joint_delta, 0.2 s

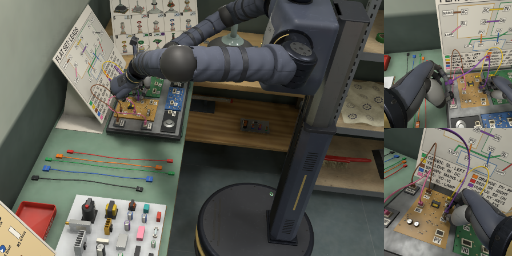R joints 38 41 -66 98 22 -47 74, 554 -124 826, 5 34 -94, 100 -5 3, 0, tips 15 39 124, 16 57 125, 7 45 63, -10 43 56, -22 42 51. L joints 101 26 -126 97 -114 34 -66, 569 27 956, -14 -52 -84, -93 -21 29, 2, tips 18 -34 106, 18 -57 108, 6 -45 63, -10 -43 56, -22 -41 51. Torso joints 756. Base. Camera 308 1279 1899, 1 -76 -65, -99 -8 7

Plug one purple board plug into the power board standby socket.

R499499499497500502499500t501510497i501490497m500500500r500500500l501500500 L500499500499502500498498t501494498i501506497m500500500r500500500l501500500 B500500500
